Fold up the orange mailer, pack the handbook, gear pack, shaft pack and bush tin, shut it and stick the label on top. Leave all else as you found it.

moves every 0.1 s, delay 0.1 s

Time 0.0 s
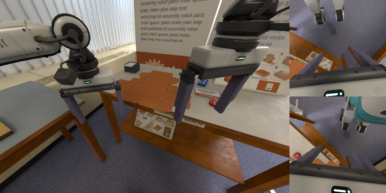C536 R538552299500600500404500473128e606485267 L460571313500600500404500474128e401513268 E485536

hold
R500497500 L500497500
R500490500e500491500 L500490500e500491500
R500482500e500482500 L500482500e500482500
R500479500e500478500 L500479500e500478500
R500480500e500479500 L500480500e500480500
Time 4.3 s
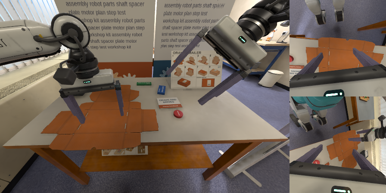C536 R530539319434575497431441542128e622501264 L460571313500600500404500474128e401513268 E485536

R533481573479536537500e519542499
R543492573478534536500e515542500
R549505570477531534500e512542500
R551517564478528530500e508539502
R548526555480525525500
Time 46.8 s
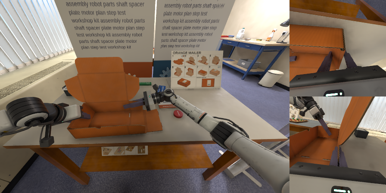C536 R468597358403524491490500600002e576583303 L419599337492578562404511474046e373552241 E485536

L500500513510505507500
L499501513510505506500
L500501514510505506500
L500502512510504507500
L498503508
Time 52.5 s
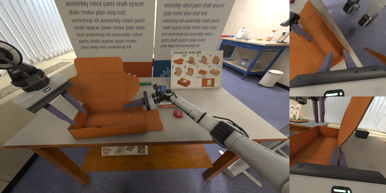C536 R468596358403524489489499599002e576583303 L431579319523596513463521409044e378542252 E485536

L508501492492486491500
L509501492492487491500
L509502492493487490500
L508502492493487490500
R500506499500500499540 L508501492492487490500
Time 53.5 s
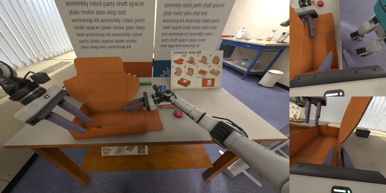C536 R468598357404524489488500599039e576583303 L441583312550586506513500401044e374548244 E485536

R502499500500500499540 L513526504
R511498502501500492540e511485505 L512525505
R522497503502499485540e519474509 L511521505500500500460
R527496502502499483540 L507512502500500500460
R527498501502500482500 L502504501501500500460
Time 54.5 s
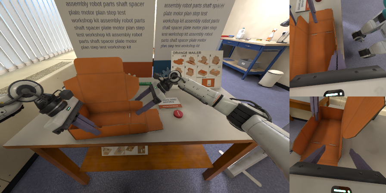C536 R488597357427568492488499599104e588565308 L448597314550586506512500401003e377555247 E485536

R511508487502500483500 L499505500
R502506481501501488500
R494503477500501494500
R491502475
R488501475500500499500
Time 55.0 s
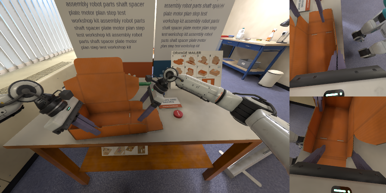C536 R490600347443582494489500599104e589559310 L448597314550586507512501401003e377555247 E485536

R477501478499499503500
R464501484498498509500
R457501489498498510500
R458500493499499508500
R473499496
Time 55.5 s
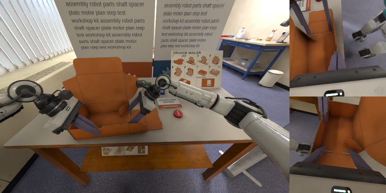C536 R474600338435576492488500599104e585563310 L448597315550586507513501401003e377555247 E485536

hold
R499500501
hold
hold
hold
R523501504501500495500
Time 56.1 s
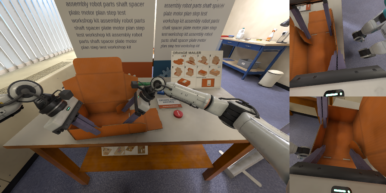C536 R469600337434574492488500599104e581564311 L448597315550586507513501401003e377555247 E485536

R546501507502500489500
R555500509502500486500
R554500508501499486500
R553500507501499487500
R550501501501500488500
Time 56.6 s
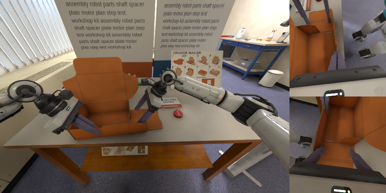C536 R491600341448585494488499599104e591558309 L448597315550586507513501401003e377555247 E485536

R538501482500500492500
R522501464500500496500
R497501465
R476500476499500501500
R468500491498499504500
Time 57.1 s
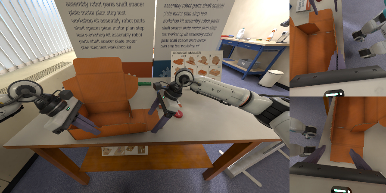C536 R506600330459591496488499599104e601555304 L448597315550586507513501401003e376555247 E485536

R469501506499499506500
R470502524499500508500
R470504535498500511500
R466504525498500512500
R461503510499501511500e482510505
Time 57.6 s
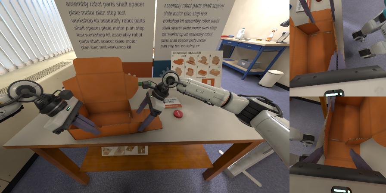C536 R489601336447585493487501599104e591560308 L448597315550586507513501401003e377555247 E485536

R456502500500501511500
R460500497501501510500
R489496497506498506500
R522493501513496503500
R539492503516496502500
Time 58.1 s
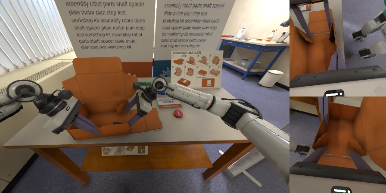C536 R473601338434575493486496599103e584564310 L448597314550586507513501401003e377555247 E485536

R541493503515495501460
R540494502514495500460
R540494501515495500460
R540496498515495500500
R539497495514495501460
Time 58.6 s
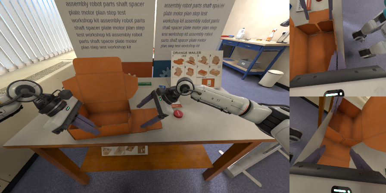C536 R495597339432573510478466591097e607561298 L448597315550586507513501401003e377555247 E485536

R539498493514495501460
R539498492515495500460
R539500492515495500463
R538504492514495501500
R533514492514494501500
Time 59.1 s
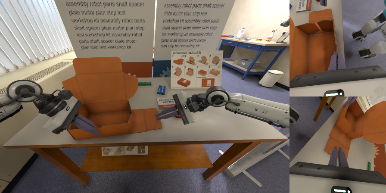C536 R517596335430567525470441575000e627550276 L448597315550586507513501401003e377555247 E485536

R526521493514495500500
R515515496508497500500
R505505499502499500500
hold
hold
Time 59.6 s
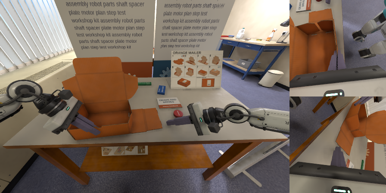C536 R529602332427561532467428561000e633540264 L448597315550586507513501401003e377555247 E485536

L501500499500501497500
R499500501 L500494499500501495500
R495500503500499500500 L499489500501500492500
R490500505500498500500 L498488500501500493500
R483500504500498500500 L499492500501500496500
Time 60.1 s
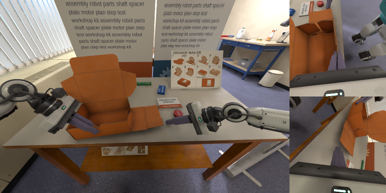C536 R527602333427561531466428561000e633541265 L447594314557582507513500401003e376555245 E485536

R478499503
R475498503499499500500
R475498503 L500501500
R482496502499499499500 L501505500500500503500
R488492501499498498500 L502510500500500505500
